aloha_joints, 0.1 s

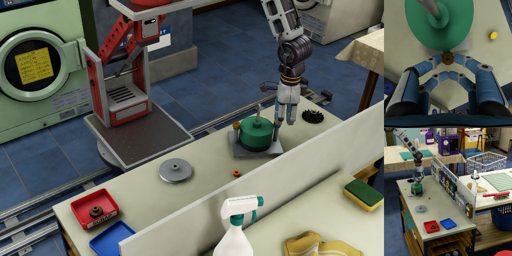R joints -9 69 77 1 34 -133, 824 103 97, 0 1 -100, -78 63 0, 19, tips 19 -17 147, 18 18 146, -18 7 142, -18 -5 142. Torso joints 565. Base. Camera 1548 -766 911, -65 45 -61, 57 82 0
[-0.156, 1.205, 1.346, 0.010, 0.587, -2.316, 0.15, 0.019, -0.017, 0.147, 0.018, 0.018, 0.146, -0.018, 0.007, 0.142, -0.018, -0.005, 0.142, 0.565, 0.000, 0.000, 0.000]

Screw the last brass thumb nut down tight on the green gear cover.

[-0.146, 1.215, 1.320, 0.005, 0.610, -1.850, 0.04, 0.019, -0.002, 0.140, 0.018, -0.001, 0.139, -0.018, -0.002, 0.139, -0.018, 0.003, 0.138, 0.565, 0.000, 0.000, 0.000]
